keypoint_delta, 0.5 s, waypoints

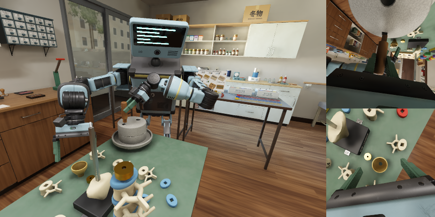R -309 361 455, 9 93 -35, -97 0 -25, 110. L -179 248 678, -64 61 -47, 59 0 -81, 26. Base. Camera 449, 1 33 94, 100 -4 0

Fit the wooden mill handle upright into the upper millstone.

R500500500504500501496500499 L493519496485502524517503482
